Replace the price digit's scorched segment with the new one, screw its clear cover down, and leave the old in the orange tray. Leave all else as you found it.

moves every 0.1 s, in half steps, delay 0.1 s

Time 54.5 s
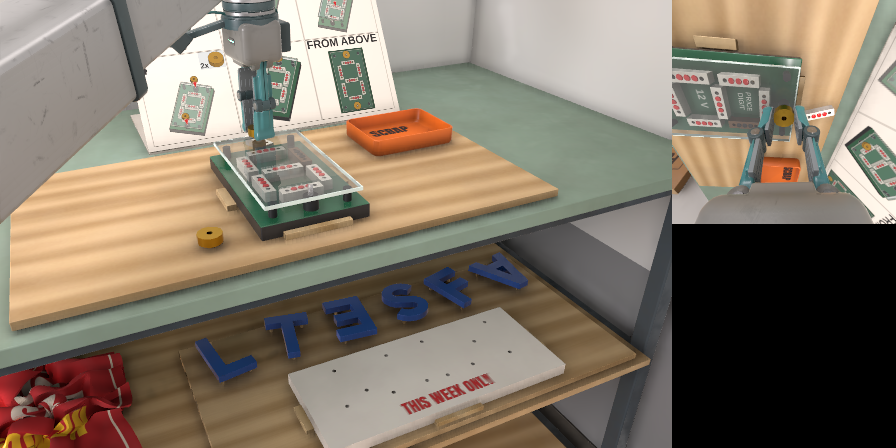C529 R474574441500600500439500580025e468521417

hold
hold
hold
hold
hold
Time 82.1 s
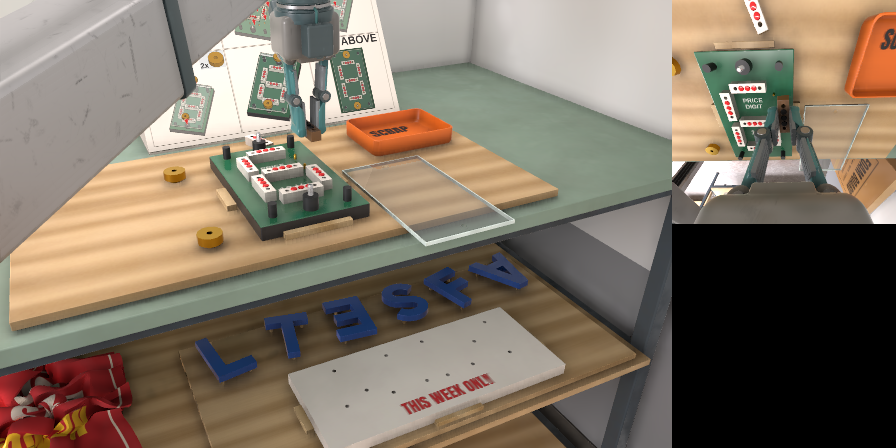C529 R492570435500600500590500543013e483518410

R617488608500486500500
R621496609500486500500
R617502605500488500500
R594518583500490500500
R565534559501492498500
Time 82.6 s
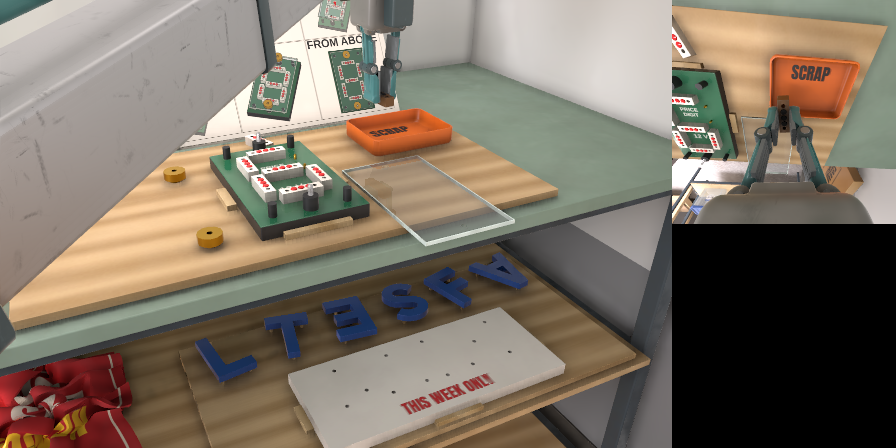C529 R517567458500600499586501552013e505514433

R534542531
R516536514
R505522503
R500510500
hold
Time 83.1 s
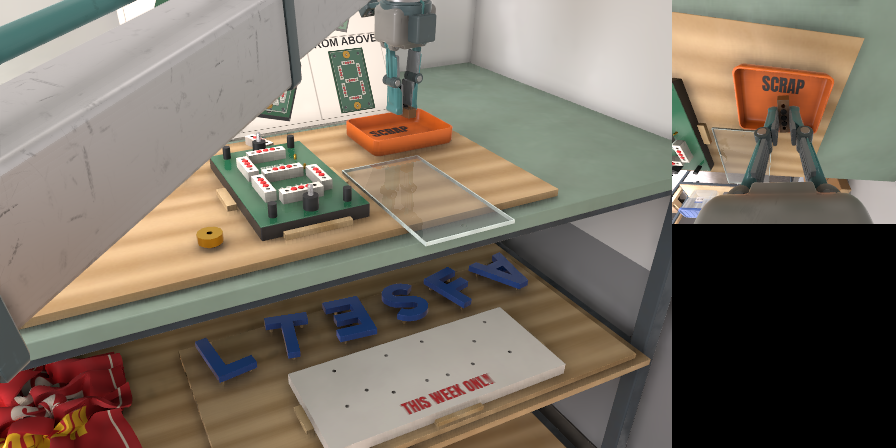C529 R523574463500600500584500554013e513520441

hold
hold
R500508500
R500518500
R500534500
R500544500
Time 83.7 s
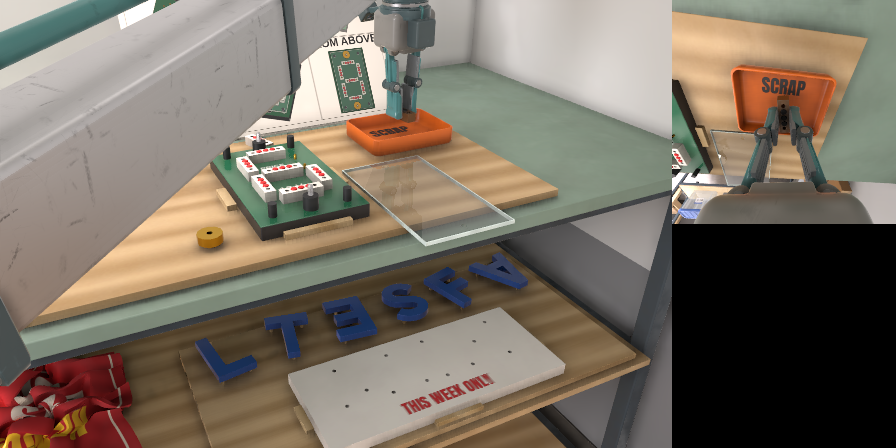C529 R523576463500600500584500554013e513522441

R500540500
R500528500502500501514
R500514500
hold
hold
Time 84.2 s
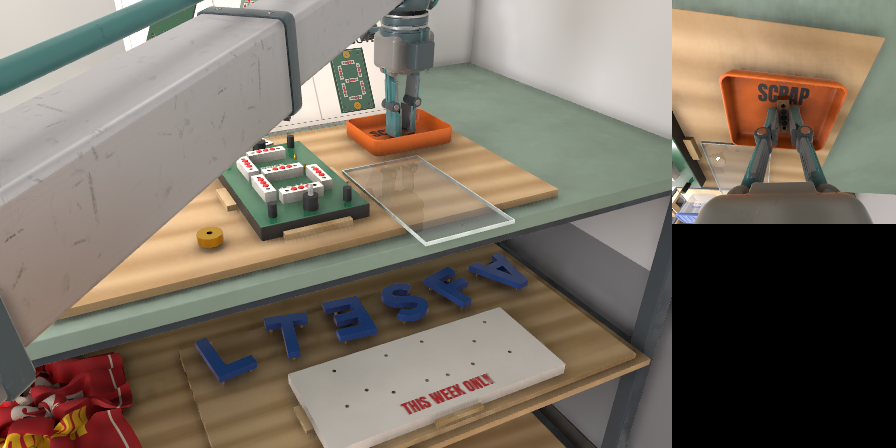C529 R523583463500600500584500554013e513528440

hold
hold
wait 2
R500492500
R500482500
R498458499
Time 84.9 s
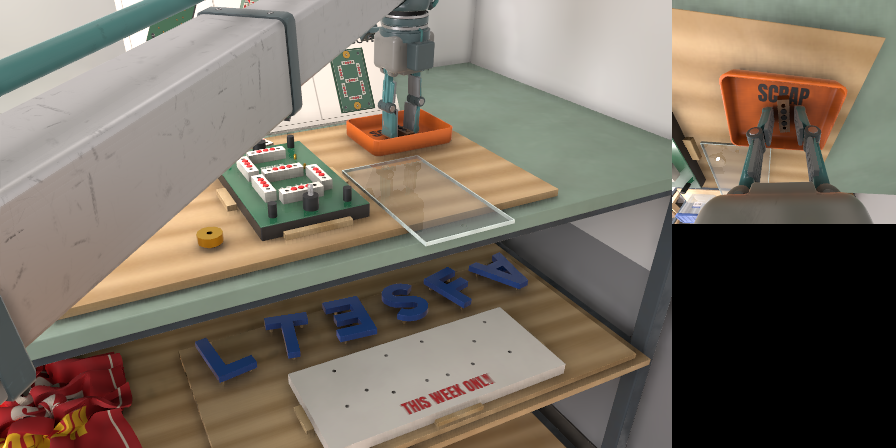C529 R523582463500600501584500554027e513528440

R490438498500500500503
R460428495500496500500
R425436490498494499500
R388458485498490499500
R363476482500490500500
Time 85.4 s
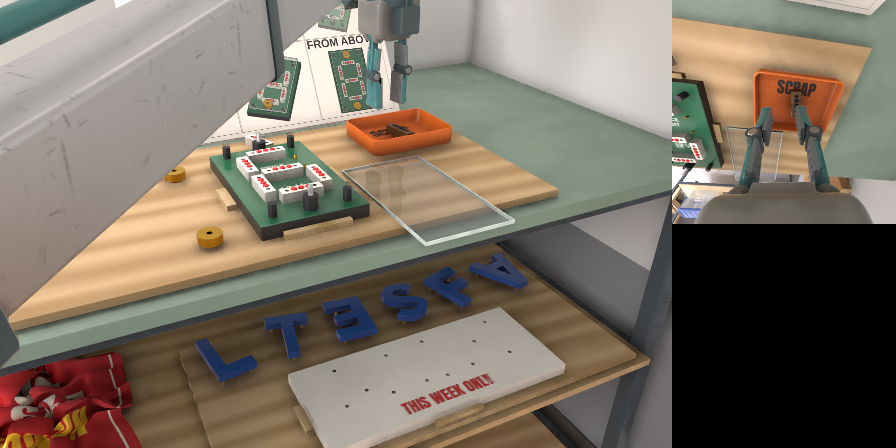C529 R518571463500600500583500556030e508518440

R350492481499488502500
R346498481499488502500
R352500482500488500500
R363504482500488500500
R396520487
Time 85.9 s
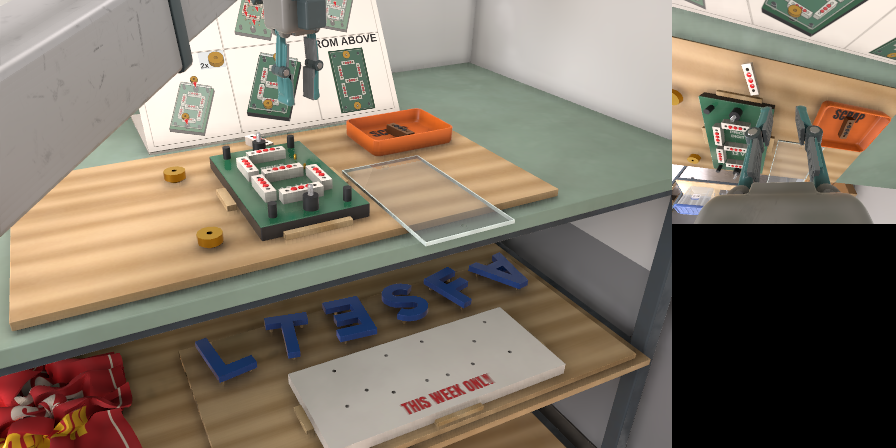C529 R483568458500600500578500563030e480515435

R431538492
R467542496499498502500
R486536498
R496520498
hold
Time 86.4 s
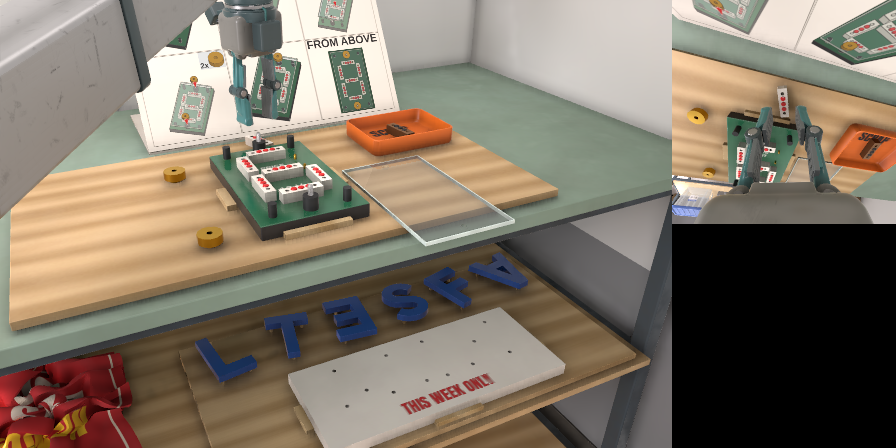C529 R472575457500600500576500565030e466521433

R500502500
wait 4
R500506500500498500500
R500514500501494498500
R501532498501492498500
R501544498500490500500
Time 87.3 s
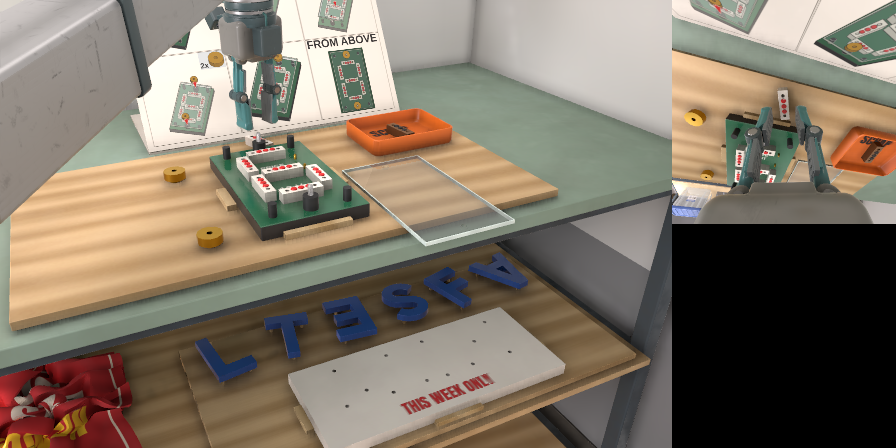C529 R472576457500600500575500566030e466523433

R501542498
R500530500
R500516500
R500506500
hold
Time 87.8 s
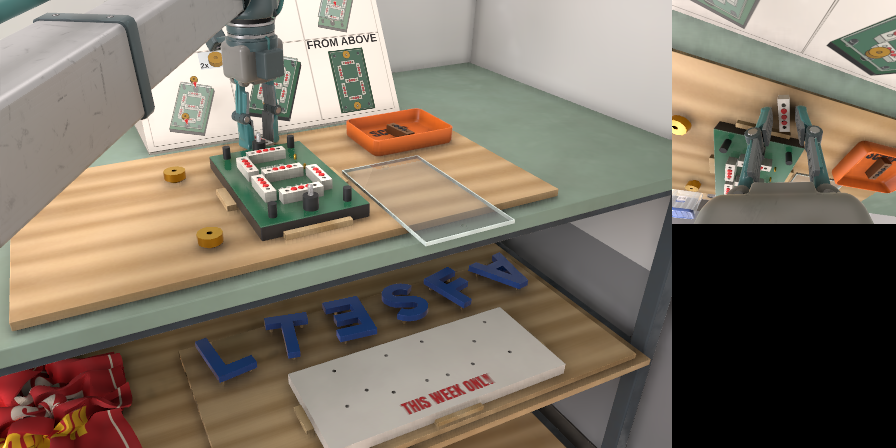C529 R472584457500600500572500570030e466529433

R500500500500500500477
hold
hold
hold
hold
hold
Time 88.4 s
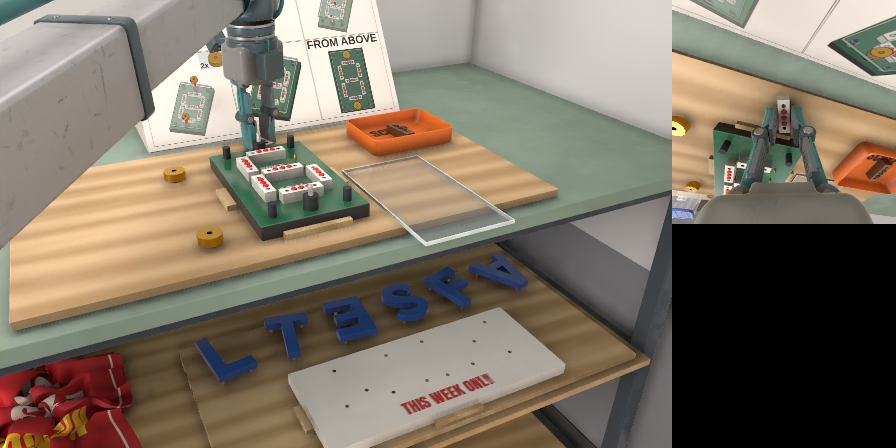C529 R472584457500600500572500570018e466530433

hold
hold
hold
hold
R500490500
R500474500
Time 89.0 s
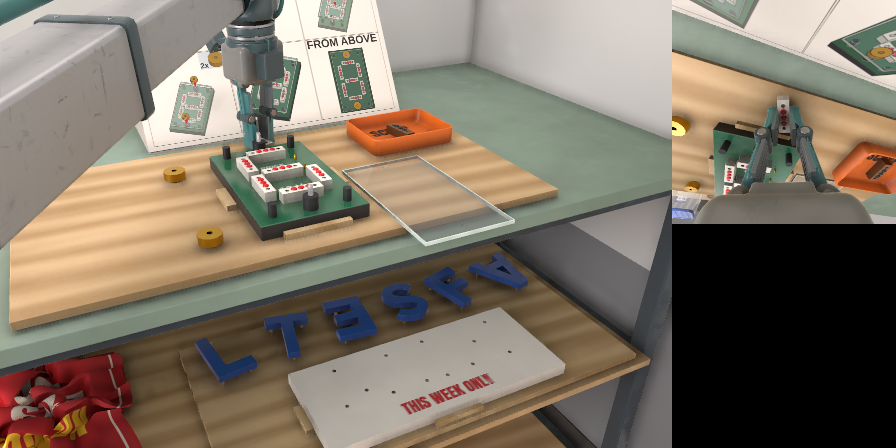C529 R472584457500600500572500570013e466530433

R502444496500502500500
R509420486500504500500
R529418456500516500500
R550432422500530500500
R568460393500542500500
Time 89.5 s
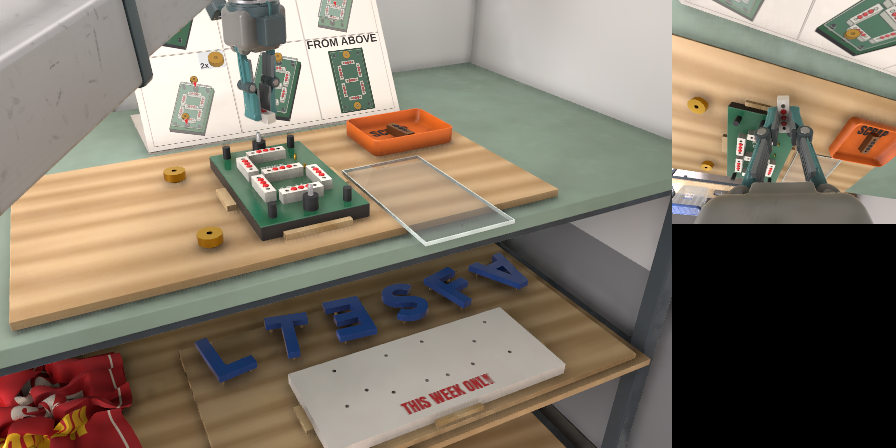C529 R474571453500600500576500566013e468519430

R573486382500546500500
R562516401500538500500
R544538430500526500500
R521546464498514499500
R511538485
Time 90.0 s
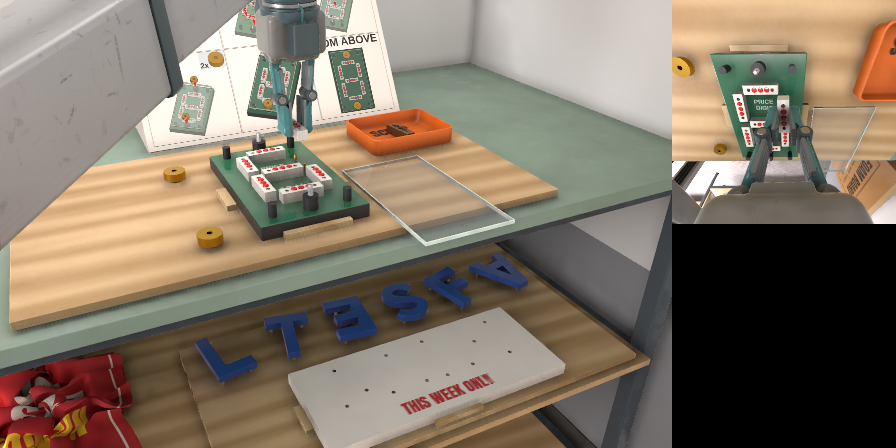C529 R487571432500600501590500543013e479518409

R504522497
hold
hold
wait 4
R500504500
R500508500
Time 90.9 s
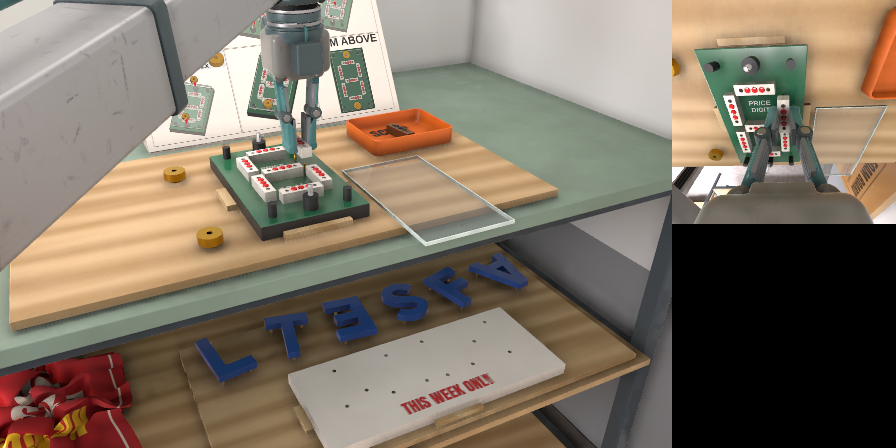C529 R488575431500600500591500541013e480522408

R500512500
R500512500
R500512500
R500512500
R500512500
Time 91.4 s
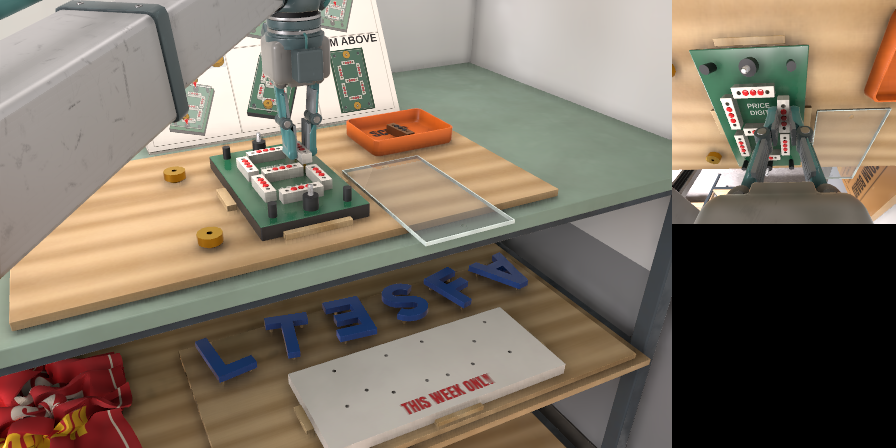C529 R488577431500600500591500542013e480524408

R500512500
R500510500
hold
hold
hold
